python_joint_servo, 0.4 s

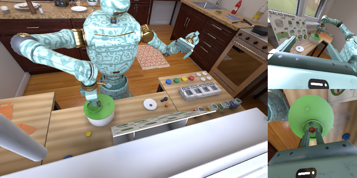R joints 129 39 -110 99 -104 100 -64, 543 -193 936, 1 0 -100, 100 -2 1, 21. L joints 4 50 53 124 -74 88 -54, 394 338 1084, 48 -87 -7, -86 -49 14, 110. Torso joints 197. Camera 934 -151 1459, -61 26 -75, 31 95 8
right.servo_j([2.251, 0.676, -1.916, 1.724, -1.807, 1.737, -1.113])
right.gripper.move(0.021)
left.servo_j([0.063, 0.871, 0.921, 2.172, -1.289, 1.536, -0.950])
left.gripper.move(0.110)
torso.move(0.197)

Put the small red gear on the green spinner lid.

right.servo_j([2.248, 0.675, -1.913, 1.733, -1.809, 1.731, -1.101])
right.gripper.move(0.000)
